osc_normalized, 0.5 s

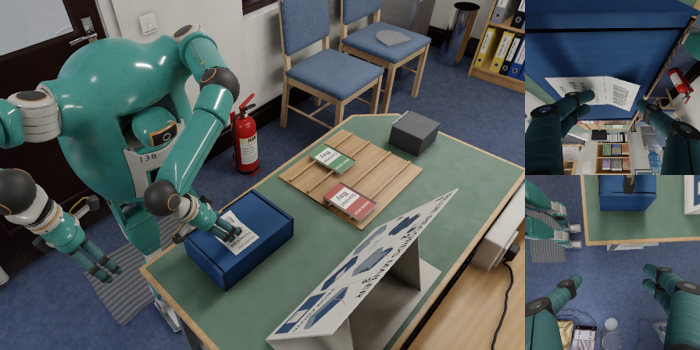R 399 -310 196, 10 26 -96, 99 -1 10, 86, tips 0 -52 145, 12 51 147, -12 51 147. L 444 -28 98, 1 57 -82, -100 7 3, 61, tips 0 43 145, 12 -32 146, -12 -39 147. Base. Camera 971 -379 847, -53 49 -69, 70 71 -4

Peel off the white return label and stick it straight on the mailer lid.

[0.000, 0.000, 0.000, 0.000, 0.000, 0.000, -0.58, 0.000, 0.000, 0.000, 0.000, 0.000, 0.000, 0.000, 0.000, 0.000, -0.077, 0.004, 0.007, 0.000, 0.000, 0.000, -0.28, 0.000, -0.032, 0.009, 0.000, -0.048, -0.010, 0.000, 0.000, 0.000, 0.000, 0.000, 0.000]
